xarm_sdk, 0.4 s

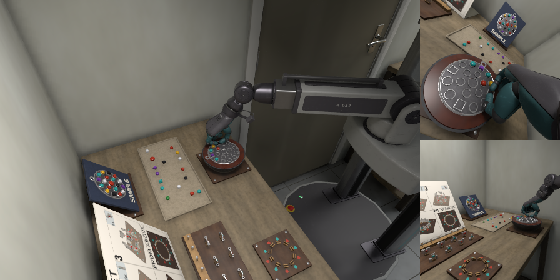R 628 -185 57, -7 0 -100, 99 8 -7, 0, tips 18 37 103, 19 58 101, 7 33 76, -8 29 69, -17 31 61. Base. Camera 882 548 828, -21 -69 -69, -96 29 0
arm.set_servo_cartesian([627.6, -184.6, 56.6, -176.2, -0.1, 94.4])
arm.set_gripper_position(0)
arm.move_thumb(18.0, 36.8, 103.1)
arm.move_index(19.3, 57.6, 101.5)
arm.move_middle(6.9, 32.8, 75.8)
arm.move_ring(-7.7, 29.2, 68.5)
arm.move_little(-17.1, 30.7, 61.2)
base.move(0.0, 0.0, 0.0)

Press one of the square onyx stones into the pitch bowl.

arm.set_servo_cartesian([627.2, -184.5, 61.4, -175.7, -0.1, 94.5])
arm.move_thumb(18.4, 39.1, 102.0)
arm.move_index(20.0, 53.3, 101.9)
arm.move_middle(6.9, 32.7, 75.6)
arm.move_ring(-7.9, 29.3, 67.4)
arm.move_little(-16.5, 30.9, 61.9)
base.move(-0.2, 0.0, 0.0)
